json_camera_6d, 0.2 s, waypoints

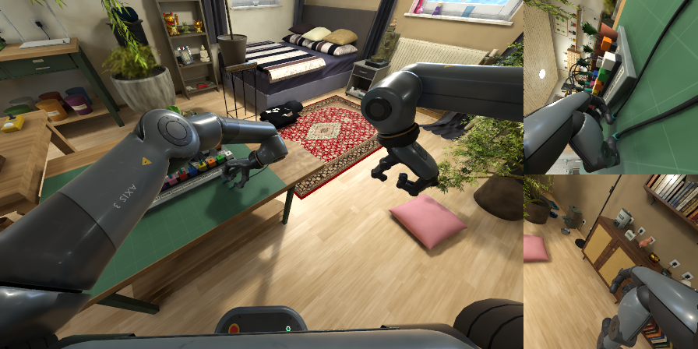R 328 27 430, 1 68 74, 84 40 -38, 28, tips 17 16 107, 27 77 109, 6 44 74, -13 41 66. L -118 37 664, -40 87 30, 86 46 -20, 10, tips 16 -28 107, 26 -64 109, 6 -44 74, -13 -40 67. Base. Head -1 47. Camera 528, 0 -68 -74
{"right": {"position": [0.328, 0.027, 0.430], "rotation": [0.549, -0.618, 0.562, 0.835, 0.399, -0.378], "gripper": 0.028, "thumb": [0.017, 0.016, 0.107], "index": [0.027, 0.077, 0.109], "middle": [0.006, 0.044, 0.074], "ring": [-0.013, 0.041, 0.066]}, "left": {"position": [-0.118, 0.037, 0.664], "rotation": [0.315, -0.178, 0.932, 0.863, 0.463, -0.203], "gripper": 0.010, "thumb": [0.016, -0.028, 0.107], "index": [0.026, -0.064, 0.109], "middle": [0.006, -0.044, 0.074], "ring": [-0.013, -0.040, 0.067]}, "base": [0.000, 0.000, 0.000], "head": [-0.026, 0.828]}

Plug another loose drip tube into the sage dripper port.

{"right": {"position": [0.328, 0.027, 0.430], "rotation": [0.549, -0.618, 0.562, 0.836, 0.398, -0.379], "gripper": 0.028, "thumb": [0.018, 0.015, 0.107], "index": [0.026, 0.076, 0.109], "middle": [0.006, 0.044, 0.075], "ring": [-0.013, 0.041, 0.067]}, "left": {"position": [-0.119, 0.039, 0.666], "rotation": [0.314, -0.177, 0.933, 0.863, 0.464, -0.203], "gripper": 0.011, "thumb": [0.018, -0.027, 0.108], "index": [0.025, -0.065, 0.109], "middle": [0.006, -0.044, 0.074], "ring": [-0.013, -0.040, 0.066]}, "base": [0.000, 0.000, 0.000], "head": [-0.026, 0.828]}
